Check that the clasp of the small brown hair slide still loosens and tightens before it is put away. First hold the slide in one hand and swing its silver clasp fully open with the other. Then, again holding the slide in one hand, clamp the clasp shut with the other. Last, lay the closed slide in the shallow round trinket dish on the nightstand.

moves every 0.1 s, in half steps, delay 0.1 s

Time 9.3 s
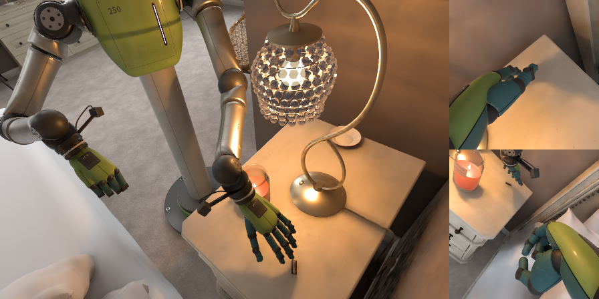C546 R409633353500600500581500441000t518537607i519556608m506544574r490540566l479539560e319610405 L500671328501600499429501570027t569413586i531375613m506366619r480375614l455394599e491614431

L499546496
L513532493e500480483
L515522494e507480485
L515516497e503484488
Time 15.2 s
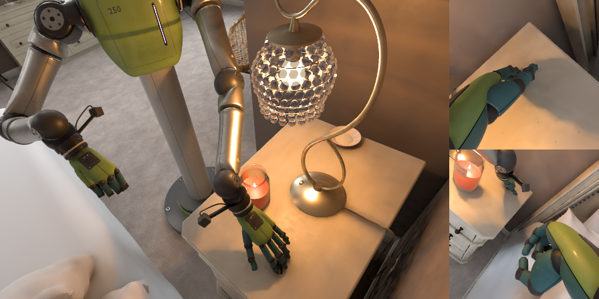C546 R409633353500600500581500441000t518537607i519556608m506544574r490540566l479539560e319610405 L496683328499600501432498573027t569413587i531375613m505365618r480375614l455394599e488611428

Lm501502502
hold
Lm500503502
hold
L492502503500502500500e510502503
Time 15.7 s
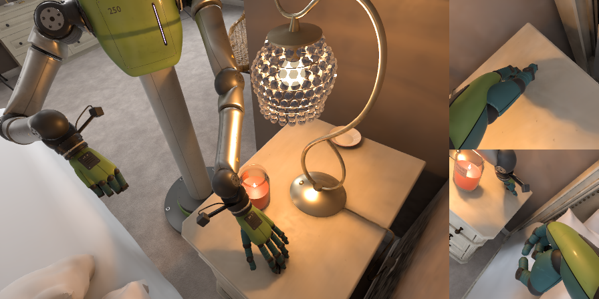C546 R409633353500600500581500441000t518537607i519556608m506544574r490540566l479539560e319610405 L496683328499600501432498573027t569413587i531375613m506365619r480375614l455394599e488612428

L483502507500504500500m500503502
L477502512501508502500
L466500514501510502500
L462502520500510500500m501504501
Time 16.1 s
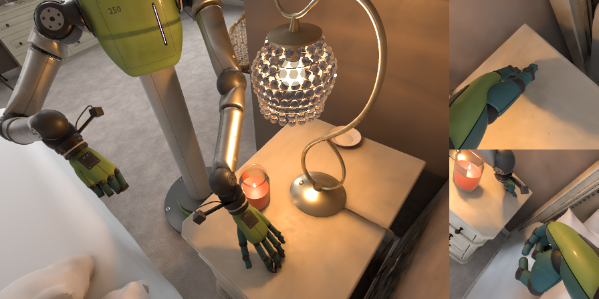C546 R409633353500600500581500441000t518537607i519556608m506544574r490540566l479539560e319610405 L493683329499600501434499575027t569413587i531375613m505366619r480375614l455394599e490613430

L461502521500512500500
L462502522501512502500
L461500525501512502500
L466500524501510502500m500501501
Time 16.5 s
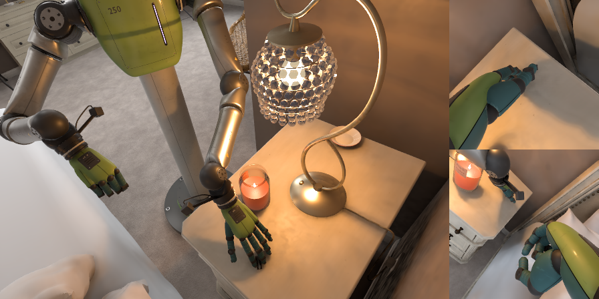C546 R409633353500600500581500441000t518537607i519556608m506544574r490540566l479539560e319610405 L484683334499600501441499581026t569413587i531375613m506368619r480375614l455394599e492618435

L471502521501510502500
L476502517500508500500m500501501
L482502516500506500500
hold
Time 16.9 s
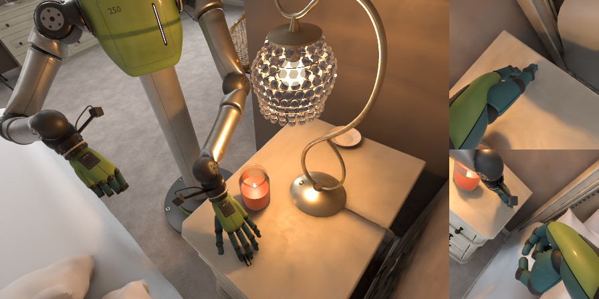C546 R409633353500600500581500441000t518537607i519556608m506544574r490540566l479539560e319610405 L478683339499600501447499585026t569413587i531375613m506367619r480375614l455394599e493622440

L498500501m500501501
hold
hold
L502484499
L506470495
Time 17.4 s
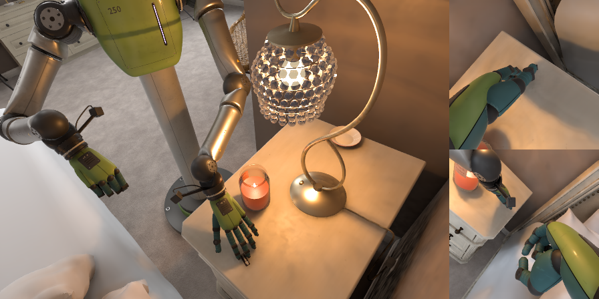C546 R409633353500600500581500441000t518537607i519556608m506544574r490540566l479539560e319610405 L476683340499600501448499585027t569413587i531375613m506367619r480375614l455394599e493623441

L519464482504494502500m500499500
L529466472505488504500
L533468464505486504500
L536472464505486504500
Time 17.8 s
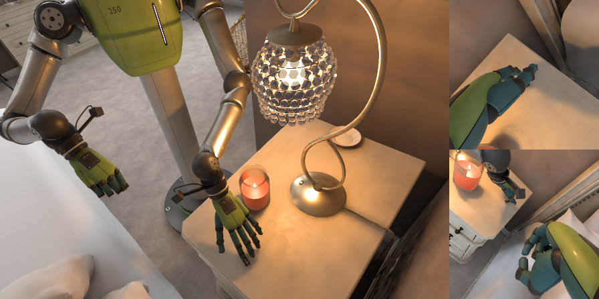C546 R409633353500600500581500441000t518537607i519556608m506544574r490540566l479539560e319610405 L480676336498600503444496583027t569413587i531375613m506367620r480375614l455394599e494619437

L522482476504490502500
hold
L500500500500500500500
L500500500
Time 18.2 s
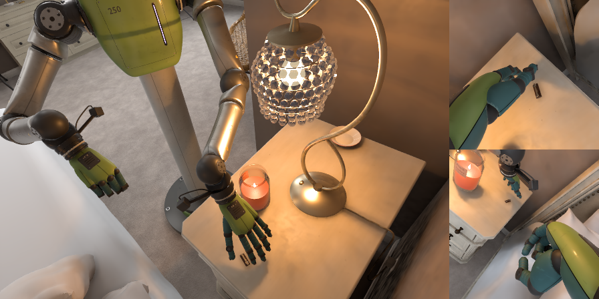C546 R409633353500600500581500441000t518537607i519556608m506544574r490540566l479539560e319610405 L485673331495600506439493579027t569413587i531375613m506366620r480375614l455394599e492614432

hold
Lt504509506i498502502m500502500
Lt504533522i495508507m499508503r502503502l502500500
Lt484565535i492511508m499514505r504509505l506500502
Lt447585530i492512507m499521505r506514507l510502503
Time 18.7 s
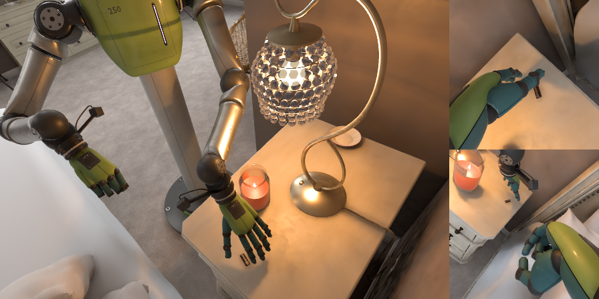C546 R409633353500600500581500441000t518537607i519556608m506544574r490540566l479539560e319610405 L485673331496600506439493579042t574433601i528379617m505372622r481377615l456394599e492614432

Lt449562516i495513506m499515503r506514506l511502503
Lt463537501m499511501l511503503
Lt486515497i499505502r502505501l507501501
Lt493507498l504500500
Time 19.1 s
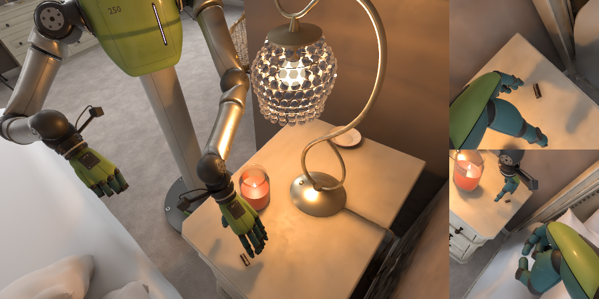C546 R409633353500600500581500441000t518537607i519556608m506544574r490540566l479539560e319610405 L485673331496600505439493579096t520508624i521394624m504392626r487392622l469397603e492614432

L500504500
L499520498
L499536498
L499536498l500499500
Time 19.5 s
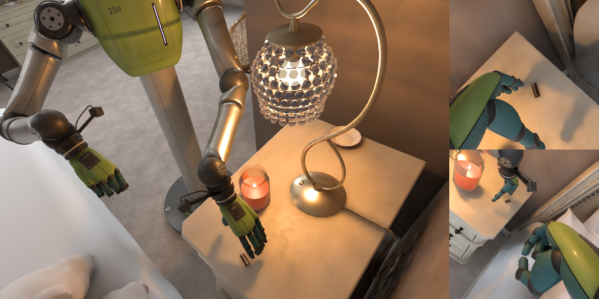C546 R409633353500600500581500441000t518537607i519556608m506544574r490540566l479539560e319610405 L485676331496600506439493579096t515512623i521394624m504393626r488394622l472396602e491615432

L500528500
L498514497
L492506496
L484502492e492488489
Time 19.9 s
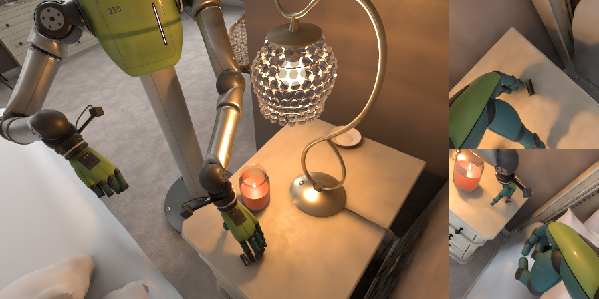C546 R409633353500600500581500441000t518537607i519556608m506544574r490540566l479539560e319610405 L484680331496600505439493579096t515512623i521394624m504393626r488394622l472397603e489615431

L479502488m501501500e490482483
L475502486e486480481
L473502490500502500500e487480482
L474502494m501502500e491486487
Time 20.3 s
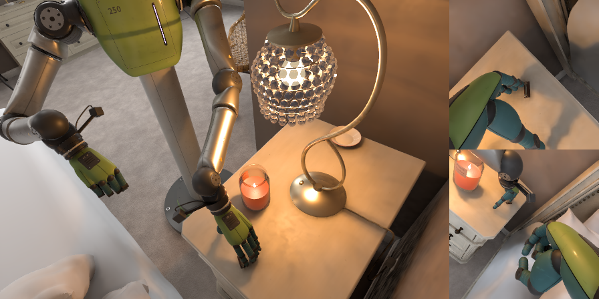C546 R409633353500600500581500441000t518537607i519556608m506544574r490540566l479539560e319610405 L480681328496600505439494579096t515512623i521394624m504393625r488394622l472397603e486611427

L474500499501504502500e494494495
L475500503501506502500e499500498
L480502507e504502502
L490502507e506502501
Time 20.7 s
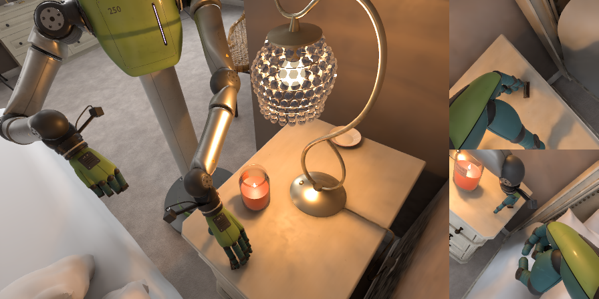C546 R409633353500600500581500441000t518537607i519556608m506544574r490540566l479539560e319610405 L474681328496600505441493581096t515512623i521394624m504394625r488394622l472397603e485610426

hold
hold
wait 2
L505494497
L510488493
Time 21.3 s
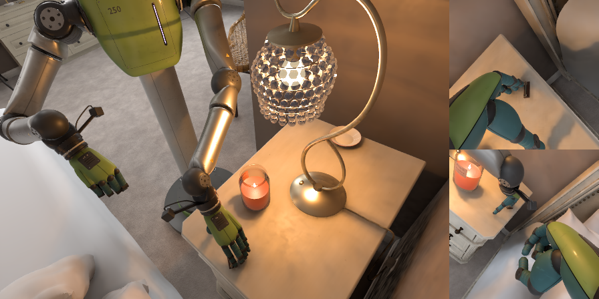C546 R409633353500600500581500441000t518537607i519556608m506544574r490540566l479539560e319610405 L473681329496600505441493581096t515512623i521394624m504394625r488394622l472397603e486610426

L508488484
L501496477m500499500
L488502479e474472477
L480506490e479476481
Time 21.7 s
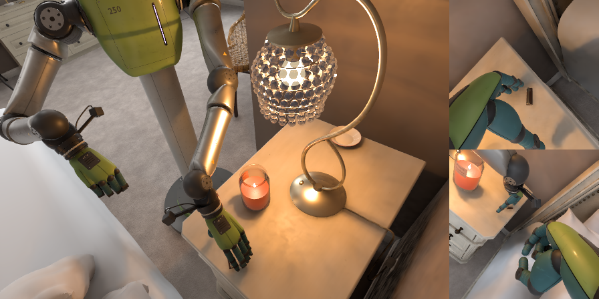C546 R409633353500600500581500441000t518537607i519556608m506544574r490540566l479539560e319610405 L474679325496600506441493581096t515512623i521394624m504394625r488394622l472397603e483607423

L484506499e490490493
L486506508500502500500e507502503
L487504517500504500500e526508509
L485502523500506500500e535510512
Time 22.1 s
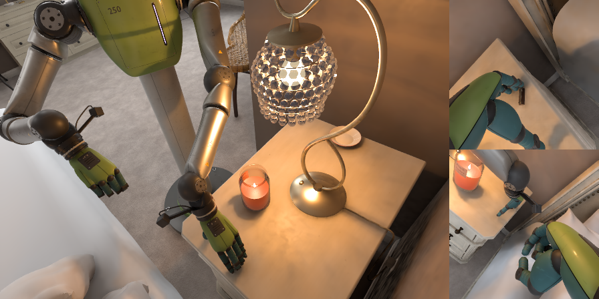C546 R409633353500600500581500441000t518537607i519556608m506544574r490540566l479539560e319610405 L471680325496600505442493581096t515512623i521394624m504394625r488394622l472397603e481604421

L479500530500506500500e536514516
L477500534500506500500e533516518
L477502534501508502500
L481500528501508502500
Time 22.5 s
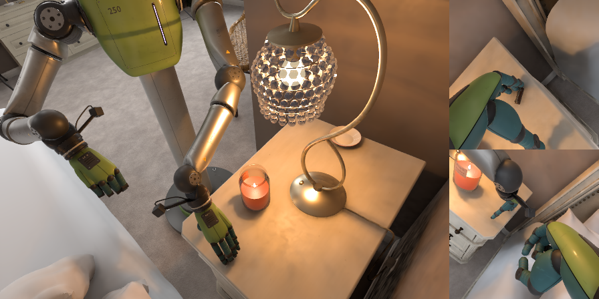C546 R409633353500600500581500441000t518537607i519556608m506544574r490540566l479539560e319610405 L466681332496600505446494584096t515512623i521394624m504394625r488394622l472397603e489607425

L488500518
L496500505500502500500
hold
hold
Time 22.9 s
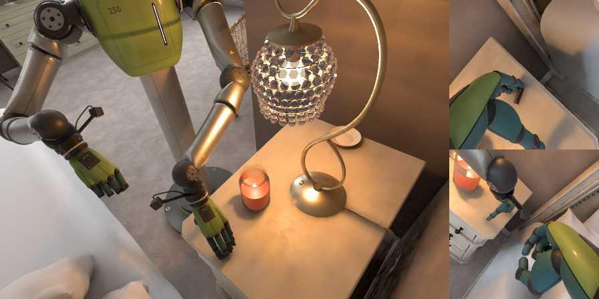C546 R409633353500600500581500441000t518537607i519556608m506544574r490540566l479539560e319610405 L464681335496600506449493586096t515512623i521394624m504393625r488394622l472397603e493609427

L496500508
L491500521500502500500
L489500533500504500500
L486500539500504500500
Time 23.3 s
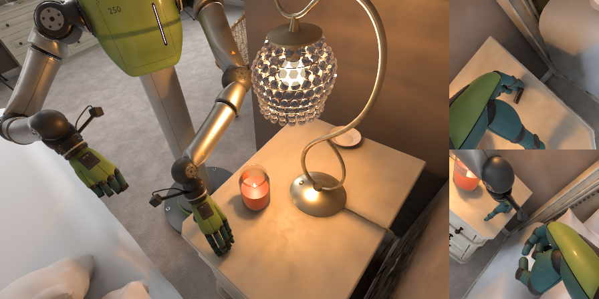C546 R409633353500600500581500441000t518537607i519556608m506544574r490540566l479539560e319610405 L463680338496600506450493586096t515512623i521394624m504393625r488394622l472397603e494610429

L486502542500504500500
L485500540500504500500
L488500535
L491500529503504500500e517502510
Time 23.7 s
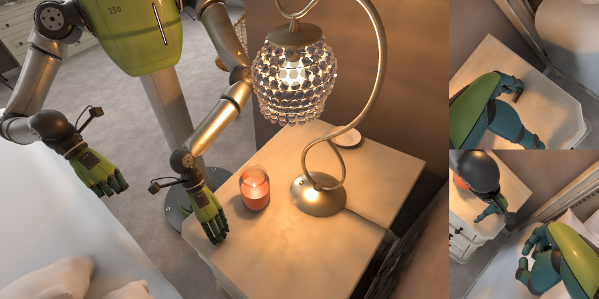C546 R409633353500600500581500441000t518537607i519556608m506544574r490540566l479539560e319610405 L460680347497600505452494588096t515512623i521394624m504393625r488394622l472397603e500613434

L497494512
L502484496
L506462495500502500500
L507448503
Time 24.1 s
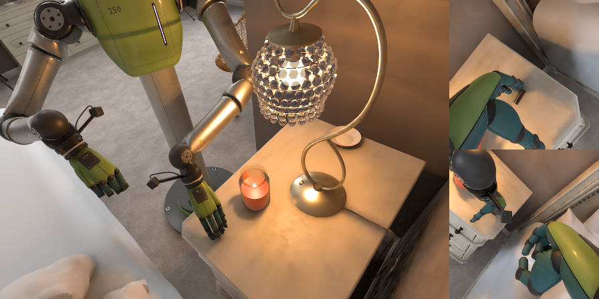C546 R409633353500600500581500441000t518537607i519556608m506544574r490540566l479539560e319610405 L459678349497600506454493588096t515512623i521394624m504393625r488394622l472397603e502613435

L503464505500502500500
L501488502
hold
hold
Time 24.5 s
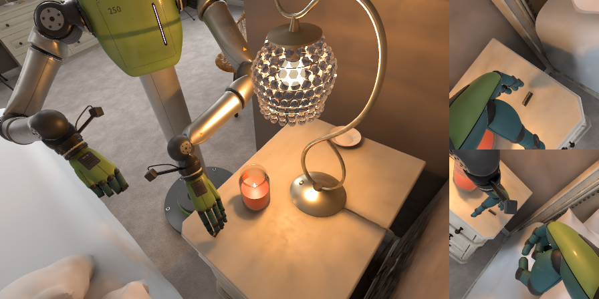C546 R409633353500600500581500441000t518537607i519556608m506544574r490540566l479539560e319610405 L460671350497600506455493589096t515512623i521394624m504393625r488394622l472397603e505611435

hold
Li499500500m499507500r500501500
Li497500500m500533495r499520501l500507503
Li495500500m501555473r500552487l503534505
Lm502550457r502562457l507559485
Lm500527461r502540447l506552459
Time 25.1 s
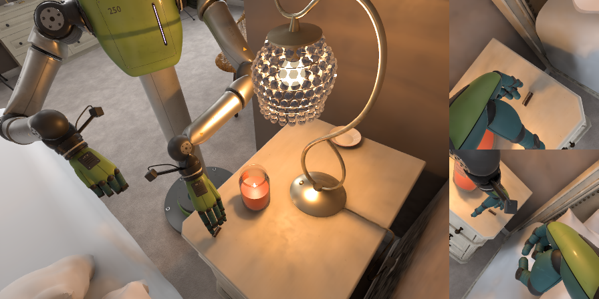C546 R409633353500600500581500441000t518537607i519556608m506544574r490540566l479539560e319610405 L460672350497600506455493589085t515512623i518395624m505429617r487420621l473410609e505611435

Li498498499m501507480r502513464l505524455
Lm501502493r501500485l501503473
Lm501501494r501500495l500500490
L497498507t500497501i500503501l500500496
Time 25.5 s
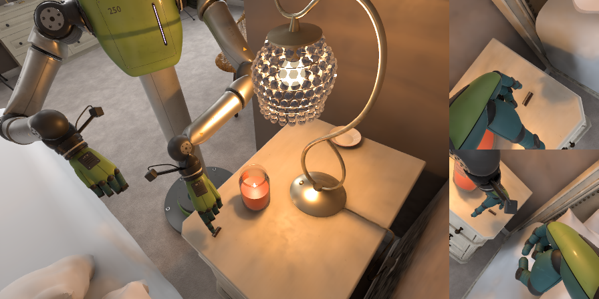C546 R409633353500600500581500441000t518537607i519556608m506544574r490540566l479539560e319610405 L460672350497600506455493589071t515512623i515396624m506456579r490460569l479461564e505611435

L495488541498502501500t500492501i500508501m500500497
L492480575497504500500t500489501i500512501e546506536
L489478591499506498500t500488501i500509500e549504541
R505504497 L489474594499506498500t500490497i500505498e545506542
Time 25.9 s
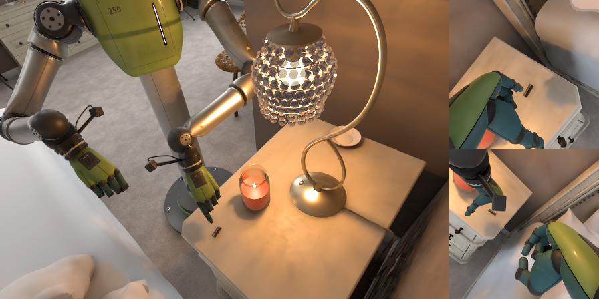C546 R409633353500600500581500441000t518537607i519556608m506544574r490540566l479539560e319610405 L459669358497600505456494590059t515504624i515405627m506457574r490460567l478461560e511612439

R536522484 L496474591499506498500t500489491i500507490e544504545
R568542468 L506472587500506500500t500488483i500511483e544500545
R582552461 L518470583500508500500t501491485i501509484e551494547
R582552463500498500500 L528468581499510498500t500496492i500502493e556486551
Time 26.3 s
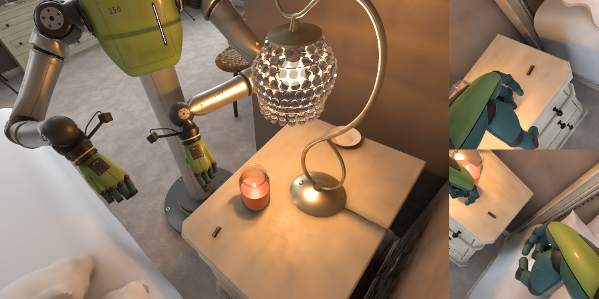C546 R417638349500600500581500441000t518537607i519556608m506544574r490540566l479539560e326614402 L458663378498600503460496592036t516489616i515418617m506457574r490460567l478461560e521613449

R582554466 L540466577496510498500t500498499i500500501r500500499e561478557
R582556471 L549464571497510500500t500494499i501506499m500500498r500500498l501500498e564470562
R582558478 L552462569499510498500t500498499i500502499m500500499r500500499l501500499e562464566
R584562484 L551462564499508498500t500495499i500505498m500500498r500500498l500500498e558460567
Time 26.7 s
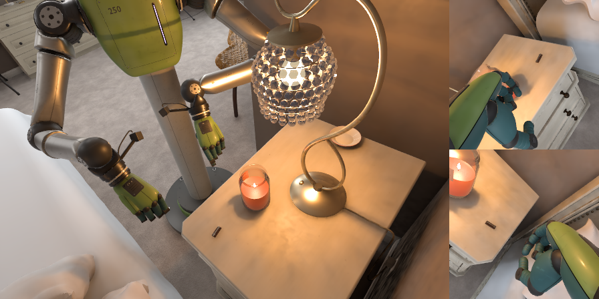C546 R435650342500600501581501442000t518537607i519556608m506544574r490540566l479539560e344618398 L467655395499600501467499594028t516483608i516423610m506456574r490460566l479461560e534608461

R583564489 L531478539t500502500i500498499m500500501r500500501l500500501e535472542
R581564493 L509494513500502500500t500503500i500498499
R583566495
R576560497
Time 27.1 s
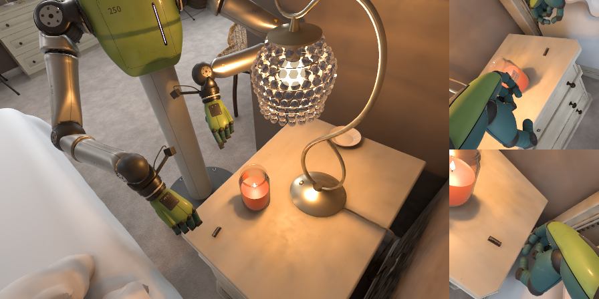C546 R453664339500600501581501442000t518537607i519556608m506544574r490540566l479539560e362621398 L474650404500600500471500596027t516482607i516424608m506457574r491460566l479461559e542603471

R548538498
R516512498
hold
R500500500
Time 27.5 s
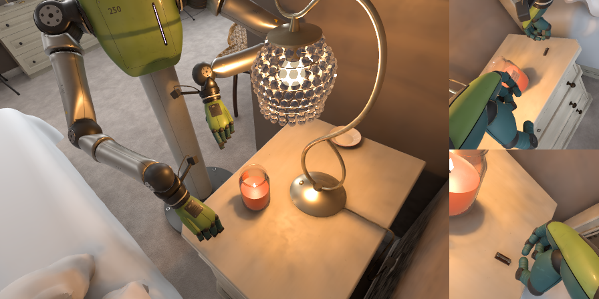C546 R464672339500600500581500442000t518537607i519556608m506544574r490540566l479539560e374621399 L474650404500600500471500596029t516484607i516423608m506456574r490460566l479461560e542603471

R500504500
R502520506499498498500
R507536513497496495500
R508542514495496494500
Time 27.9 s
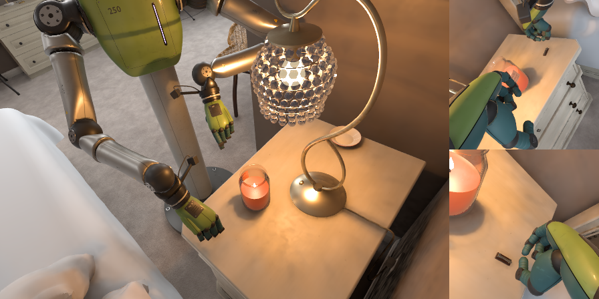C546 R464674339501600500582499442000t518537607i519556608m506544574r490540566l479539560e374622399 L474650404500600500471500596029t516484607i516423608m506456574r490460566l479461560e542603470

R507540513497496495500
R503530508498498497500
R502522503
R500516500
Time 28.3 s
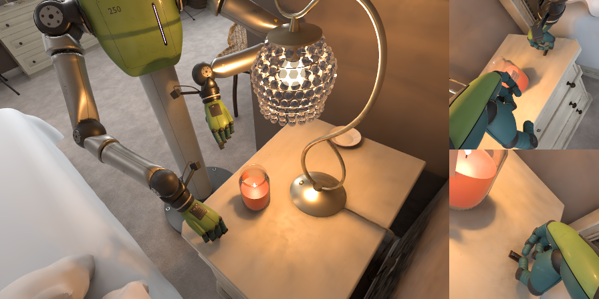C546 R466682342504600497583495444000t518537607i519556608m506544574r490540566l479539560e374625403 L474650404500600500471500596029t516484607i516423608m506456574r490460566l479461560e542603470

R500516500
hold
hold
hold
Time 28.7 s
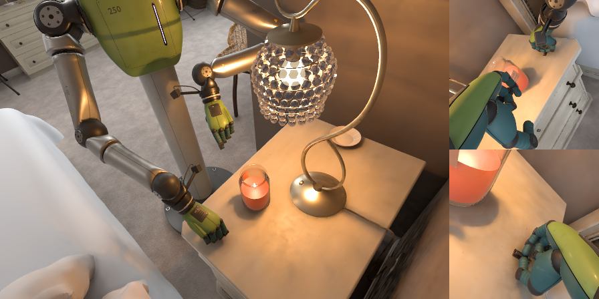C546 R466685342505600497583495444000t518537607i519556608m506544574r490540566l479539560e375625403 L474650404500600500471500596029t516484607i516423608m506456574r490460566l479461560e542603470

R500504497
R499508496
hold
Ri499501500
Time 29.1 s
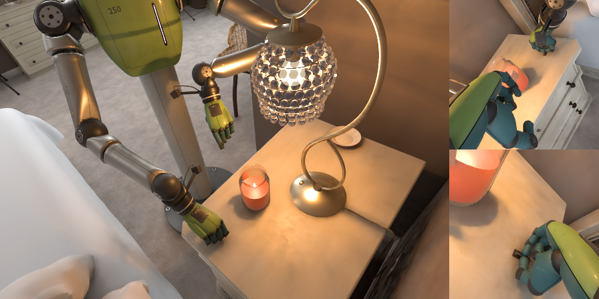C546 R466685341505600497583494444000t518538606i519556607m506543574r490540566l479539560e375625403 L474650404500600500471500596029t516484607i516423608m506456574r490460566l479461560e542603470

hold
Ri499501501
Rt500501501i500498501
Rt499503501i500496501
hold
Rt500499500i500499500
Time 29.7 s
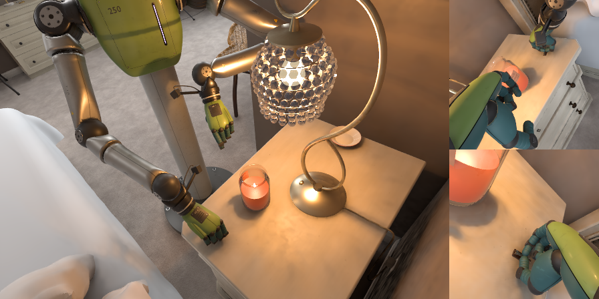C546 R466685341505600497583494444000t517539606i519554608m506543574r490540566l479539560e375625403 L474650404500600500471500596029t516484607i516423608m506456574r490460566l479461560e542603470

Rt501503498i501497498m500500499r500500498l500500499
Rm500500498l500500498
Ri501496498m500500497r500500497l500500497
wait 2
R498494501 L486496498502492513500
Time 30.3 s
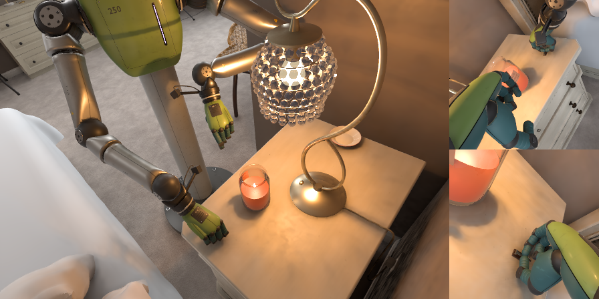C546 R466685341505600497583494444000t518540606i519554607m506543571r490540563l479539557e375625403 L474650404500600500471500596029t516484607i516423608m506456574r490460566l479461560e542603470

R498484501 L472494495503486525500
R500476500 L465492496504484529500
R500472500502500499500 L465492496503482532500
R500470500506498491500 L465492496503482532500
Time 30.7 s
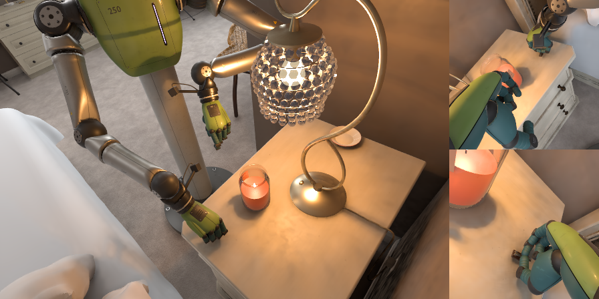C546 R466683341505600497583495444000t518540606i520553607m506543571r490540563l479539557e374625403 L469649403488599501465495593029t516484607i516423608m506456574r490460566l479461560e540605470

R500472500510498483500 L467492495503482532500
R498472501512498479500 L467492495504482529500
R498472501515498477500 L465494496504484529500
R497472500516498474500 L466494497504484529500
